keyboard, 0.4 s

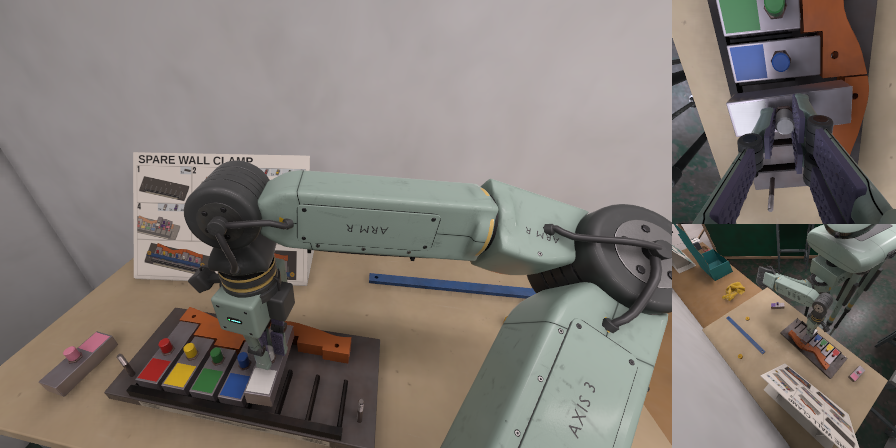R -100 378 246, 0 100 1, 27 -1 96, 14. Base. Camera 480, 0 54 84, 100 0 0

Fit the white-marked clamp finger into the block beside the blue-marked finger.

> f7 s1 e1 x14
